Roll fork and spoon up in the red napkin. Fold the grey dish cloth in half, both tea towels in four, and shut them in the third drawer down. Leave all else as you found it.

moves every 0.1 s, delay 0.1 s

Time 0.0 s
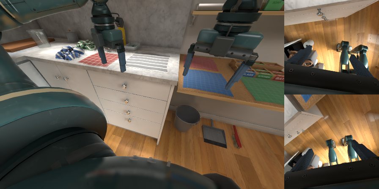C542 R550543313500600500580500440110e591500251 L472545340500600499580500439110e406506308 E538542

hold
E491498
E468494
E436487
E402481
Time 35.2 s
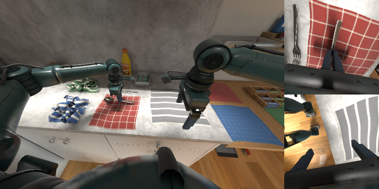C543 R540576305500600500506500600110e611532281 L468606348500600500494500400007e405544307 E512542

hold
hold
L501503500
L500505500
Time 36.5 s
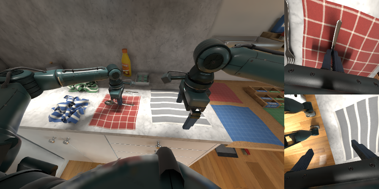C543 R540576305500600500506500600110e611532281 L468611347500600500494500400007e405546307 E512542

hold
hold
hold
hold
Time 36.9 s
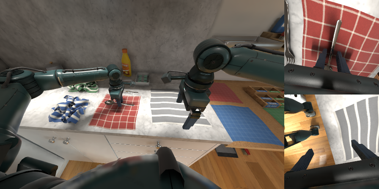C543 R540576305500600500506500600110e611532281 L468611347500600500494500400028e405546307 E512542

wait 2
L500491500
L500483501
L501480504
L502482509
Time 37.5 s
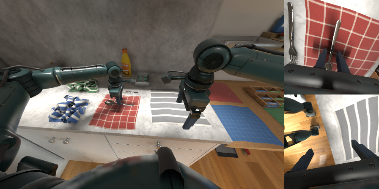C543 R540576305500600500506500600110e611532281 L468606348500600500494500400028e405545307 E512542

L505484522
L507488535e522493513
L510492545e530493516
R500500500 L510496547
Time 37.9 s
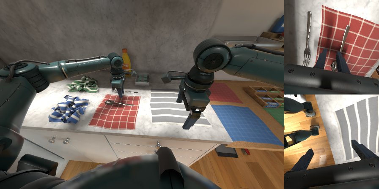C543 R540576305500600500506500600110e611531281 L471600361500600500493500400028e414541313 E512542

L508503539
L506510529
L503514521
L502513515
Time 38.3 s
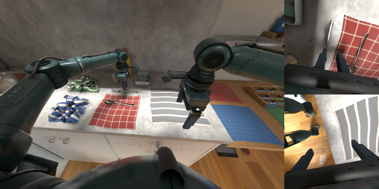C543 R540575305500600500506500600110e611531281 L474602374500600499493499400028e423542317 E512542

L501508508
hold
hold
hold
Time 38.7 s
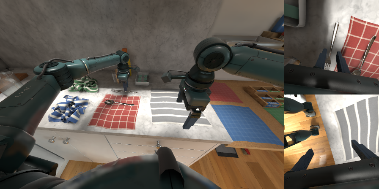C543 R540575305500600500506500600110e611531281 L474605377500600500493500400028e427544318 E512542

L500504500
L500507500
L500511500
L500512501
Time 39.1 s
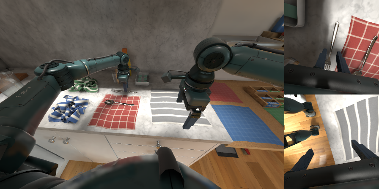C543 R540575304500600500506500600110e611531281 L474607377500600500494500400028e427545318 E512542

L500511501
L500508500501500500500
L500505500
hold
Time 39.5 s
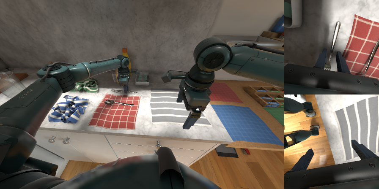C543 R540575304500600500506500600110e611531281 L474611377500600500493500400028e428547318 E512542

hold
hold
L500500500500500500495
hold
L500500500500500500495
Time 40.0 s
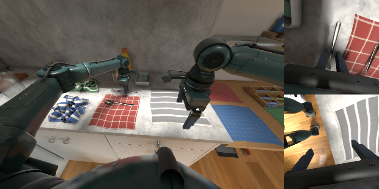C543 R540575305500600500506500600110e611531281 L474611377500600501494501400023e428547318 E512542

hold
L500500500500500500495
hold
L500500500500500500496
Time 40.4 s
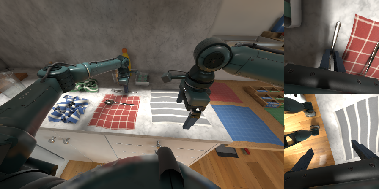C543 R540575305500600500506500600110e611531281 L474611377500600501494501400013e428547318 E512542

hold
L500500500500500500497
hold
hold
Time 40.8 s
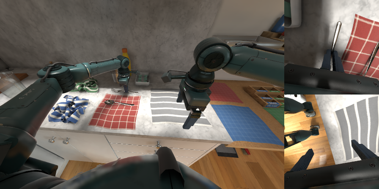C543 R540575305500600500506500600110e611531281 L474611377500600501494501400007e428547318 E512542

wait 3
L500492499
L499484497
L498480494499500500500
L497481490
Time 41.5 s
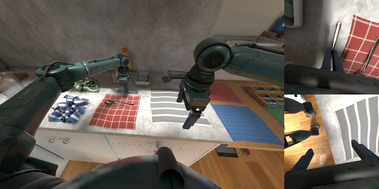C543 R540575304500600500506500600110e611531281 L474608377500600501494501400007e427546318 E512542

L494482478e476488492
L490485465e466490488
L488491457e463493485
L488497456
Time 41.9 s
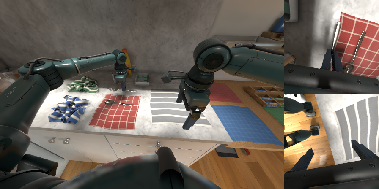C543 R540576304500600500506500600110e611532281 L471601368500600500493500400007e418542314 E512542

L491504462
L494508469
L496510477
L497509483
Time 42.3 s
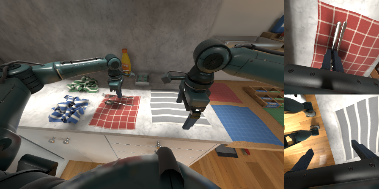C543 R540576304500600500506500600110e611532281 L468602352500600500494500400007e406542308 E512542

L498505491
L500502497
hold
hold
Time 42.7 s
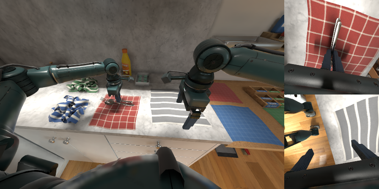C543 R540576305500600500506500600110e611532281 L467604347500600500493500400007e404543307 E512542

hold
L500501500
L500502500
L500504500
L500505500
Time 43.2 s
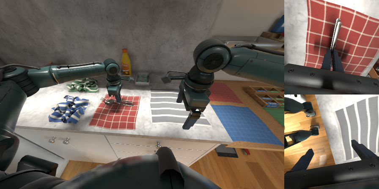C543 R540576304500600500506500600110e611532281 L467604347500600500493500400007e404544307 E512542

L501506500
L501506500
L501506500
L500505501
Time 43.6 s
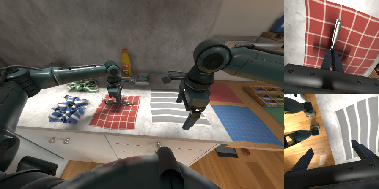C543 R540576304500600500506500600110e611532281 L467607347500600500493500400007e404545307 E512542

L500505501
L500504500
L501503500
hold
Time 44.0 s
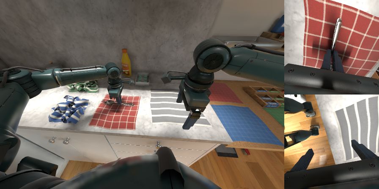C543 R540576304500600500506500600110e611532281 L467609347500600500493500400007e404545307 E512542

L500500500
hold
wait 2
L500500500500500499511
hold
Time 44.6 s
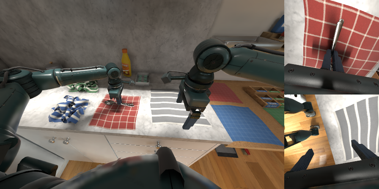C543 R540576305500600500506500600110e611532281 L467609347500600500493500400007e404546307 E512542

L500501500500500500500
hold
L500500500
hold
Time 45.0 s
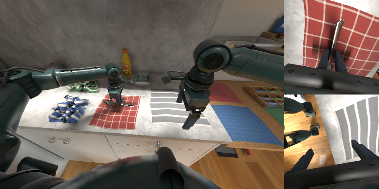C543 R540576305500600500506500600110e611532281 L467609347500600500493500400018e404546307 E512542

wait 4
L500491500
L500482500
L499475501
L495473503e497486499
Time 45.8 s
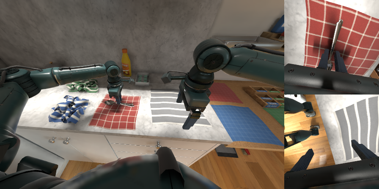C543 R540576304500600500506500600110e611532281 L467606347500600500493500400018e404544307 E512542

L485475510
L475480516
L473487517
L478493515
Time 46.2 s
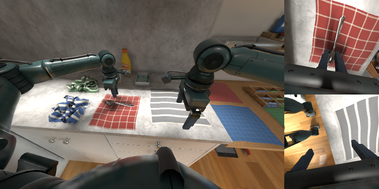C543 R540576305500600500506500600110e611532281 L460595352500600500493500400018e401539304 E512542

L488498509
hold
L499500500
hold
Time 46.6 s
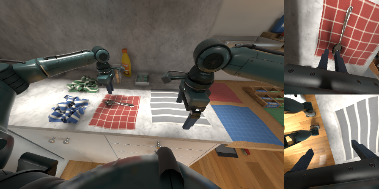C543 R540576305500600500506500600110e611532281 L455593355500600500493500400018e400539304 E512542

L500500500
L502500501 B500500501
L505500501500501500500 B500500504
L507500502 B500500507
L509500503500502500500 B500500510
L512500504500503500500 B500500512
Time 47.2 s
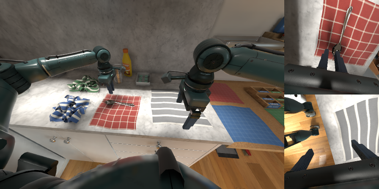C543 R540576305500600500506500600110e611532281 L457593356500600500493500400018e401539305 E512542

L514500504500503500500 B500500514
L516500504500503500500 B500500516
L518500505500504500500 B500500518
L520500505500504500500 B500500520
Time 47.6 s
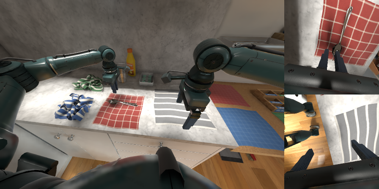C543 R540576305500600500506500600110e611532281 L463593357500600500488500401018e406539308 E512542

L521500505500504500500 B500500522
L522500505500505500500e518497509 B500500523
L523500505501505500500e519495509 B500500523
L524500504501505500500 B500500523
